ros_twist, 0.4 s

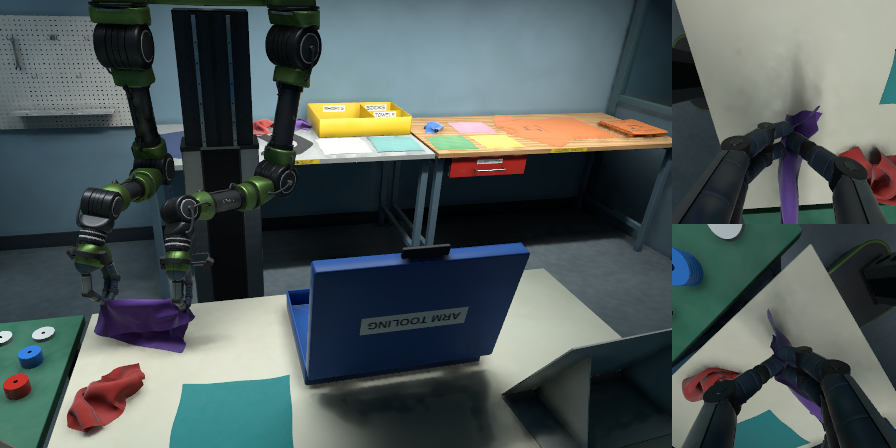R 407 -302 128, 6 11 -99, -83 56 1, 0, tips 0 -9 144, 12 2 146, -12 2 145. L 429 -118 106, 0 0 -100, 98 -19 0, 0, tips 0 11 144, 12 -1 147, -12 0 145. Base. Camera 1541 12 864, -87 21 -44, 22 98 3

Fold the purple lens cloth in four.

right_twist: {linear: {x: 0.045, y: 0.097, z: 0.041}, angular: {x: -0.12, y: 0.05, z: 0.30}}
right_gripper: {position: 0.000}
right_thumb: {thumb_x: 0.000, thumb_y: 0.000, thumb_z: 0.000}
right_index: {index_x: 0.000, index_y: 0.000, index_z: 0.000}
right_middle: {middle_x: 0.000, middle_y: 0.000, middle_z: 0.000}
left_twist: {linear: {x: 0.034, y: 0.103, z: 0.068}, angular: {x: -0.01, y: 0.00, z: 0.12}}
left_gripper: {position: 0.000}
left_thumb: {thumb_x: 0.000, thumb_y: 0.000, thumb_z: 0.000}
left_index: {index_x: 0.000, index_y: 0.000, index_z: 0.000}
left_middle: {middle_x: 0.000, middle_y: 0.000, middle_z: 0.000}
cmd_vel: {linear: {x: 0.000, y: 0.000}, angular: {z: 0.000}}
